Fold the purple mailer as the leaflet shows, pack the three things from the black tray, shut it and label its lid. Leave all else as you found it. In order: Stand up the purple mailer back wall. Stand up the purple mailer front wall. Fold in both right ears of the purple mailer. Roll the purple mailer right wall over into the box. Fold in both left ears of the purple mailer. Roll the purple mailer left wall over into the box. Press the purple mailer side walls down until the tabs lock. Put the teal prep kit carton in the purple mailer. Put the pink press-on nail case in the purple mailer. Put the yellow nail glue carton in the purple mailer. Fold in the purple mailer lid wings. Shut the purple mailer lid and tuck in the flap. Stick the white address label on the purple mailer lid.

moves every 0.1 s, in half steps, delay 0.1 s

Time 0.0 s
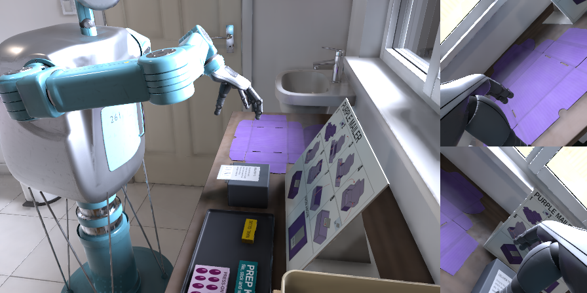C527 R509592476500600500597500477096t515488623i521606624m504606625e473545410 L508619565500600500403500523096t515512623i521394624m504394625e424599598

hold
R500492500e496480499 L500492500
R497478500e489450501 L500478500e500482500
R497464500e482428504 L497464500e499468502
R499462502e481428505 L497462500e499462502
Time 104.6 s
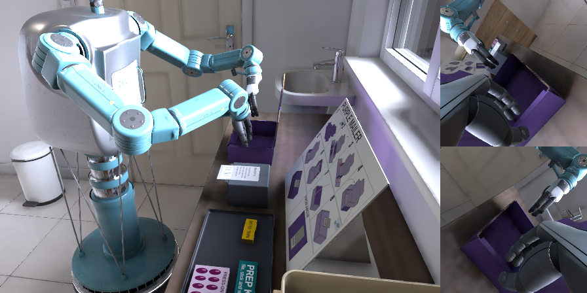C527 R516624496521598500518496598020t515530624i521564625m505566625e446583432 L529624558520598492520504598020t516470624i521436625m504434625e468591620

Lt501488497i500507498m500505499
R498506499 L500506500t500502501i500498501m500500501
R497518500500502500500i500501500 L499518502
R497524500t500499500 L497524500t499508502m500498501
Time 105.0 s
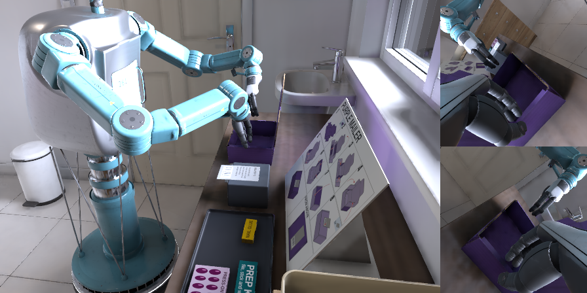C527 R516625495521598500519496598021t515529625i521565626m505565626e445583432 L529625558520598492520504598014t516466623i521438625m504436625e468591620

R499522502 L500522500
R500518500 L500518500
R501524498 L502524501
R501526496 L502526501
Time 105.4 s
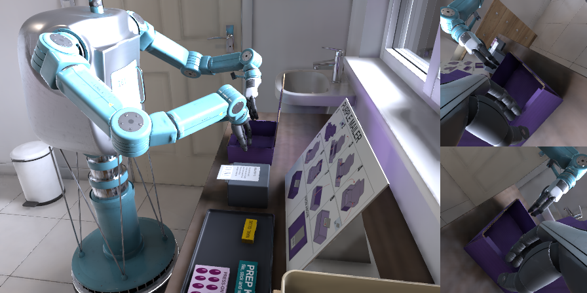C527 R516628496522598500519495598021t515528625i521563625m505565626e445585433 L528628558520598491520505598021t515471625i520437625m504435626e467592620

R501528496i501503501 L502528504i501497501
Ri501504501 L502530504i501496501
R501528496495500504500
Ri501505502 Li501495502
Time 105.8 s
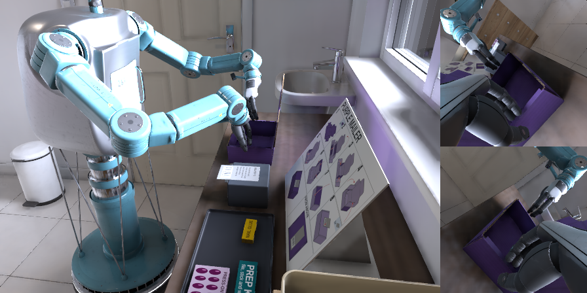C527 R516628496522597501519494598021t515528625i521563624m505565626e444585433 L528628558520597490520506598020t515471625i521438624m504435626e467593620

Ri501506503 Li502494502
hold
Ri501507503 Li502493503
Ri501507502 Li501493503
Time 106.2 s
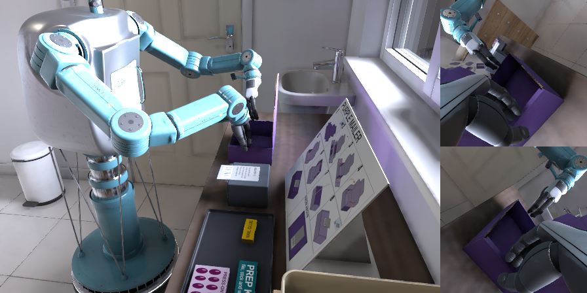C527 R516628496522598501519494598021t515528625i521563625m505565626e445585433 L528628558520597490520506598021t515471625i521437624m504435626e467593620

Ri501507502 L501528506506502502500i501492503
Ri501508502 Li501491503
hold
Li501492502
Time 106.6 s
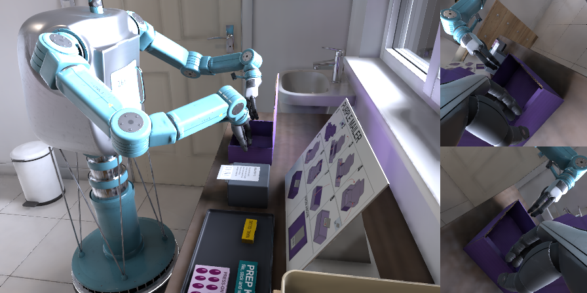C527 R516628496522598501519494598021t515528625i521563625m505565626e445585433 L528628558520597490520506598021t515471625i521436625m504435626e467592620

Ri501509502 Li501491502
R501512496 L500516503
R502486494 L500488503
R502468497499504502500i501508501 L502468501502494504500
